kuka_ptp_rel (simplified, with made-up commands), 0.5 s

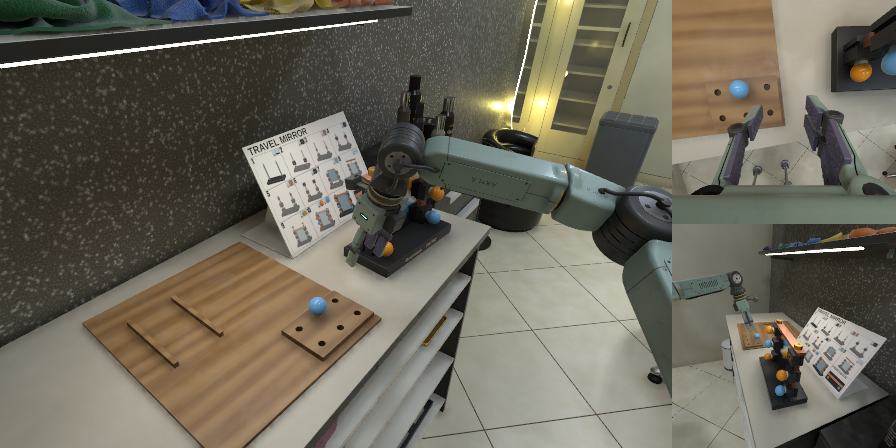R joints 67 109 -81 87 -84 86 33, 804 -215 157, 30 -11 -95, -19 -98 5, 54. Torso joints 618. Base. Camera 445 393 625, 50 -71 -50, -81 -58 1

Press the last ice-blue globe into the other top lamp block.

PTP_REL {A1 -24.29, A2 -1.20, A3 -8.99, A4 -31.70, A5 7.50, A6 14.62, A7 -13.60}
